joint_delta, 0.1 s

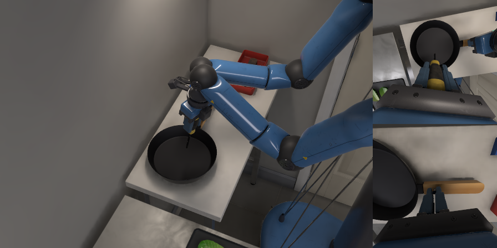R joints -6 17 83 0 -101 -167, 539 -168 72, 0 0 -100, -12 -99 0, 10. L joints -24 25 98 0 -114 167, 548 8 222, 15 -7 -99, -60 -80 -3, 30. Torso joints 845. Camera 429 885 1279, 10 -64 -77, -99 -13 -2

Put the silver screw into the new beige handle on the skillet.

R500499493500508500497 L500500500500500500490
